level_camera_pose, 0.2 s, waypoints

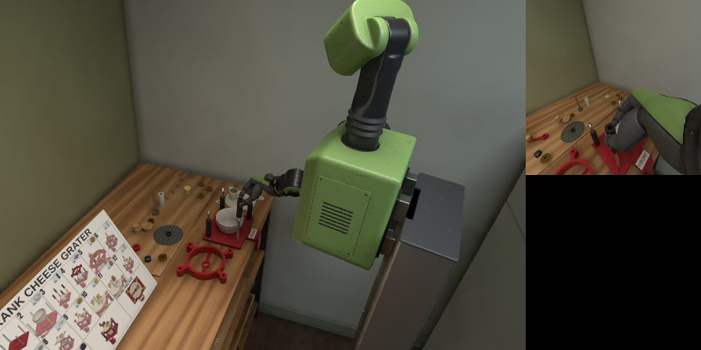R -5 778 995, -63 77 -14, -23 -1 97, 7, tips 15 31 124, 15 61 125, 7 45 63, -10 43 56. Base. Camera 1849, 5 56 83, 100 -9 0
R499694499437577486477499597007t500500500i500500500m500500500r500500500 B500500500

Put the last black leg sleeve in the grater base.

R499695499437577486477499597000t502510498i501489497
